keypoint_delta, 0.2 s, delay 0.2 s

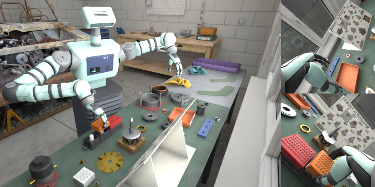R -199 519 723, 0 100 1, 82 0 -57, 52, tips 13 8 104, 18 73 105, 3 73 105. L 199 328 959, 0 100 0, -52 0 85, 63, tips 13 -1 105, 20 -77 106, 6 -77 106. Base. Camera 606, 1 43 90, 100 -1 0

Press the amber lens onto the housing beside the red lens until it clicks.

R501524501512500492488500510t502529494i499481498m500488498 L500500500502500496498500504t500500500i500500500m500500500 B500500500
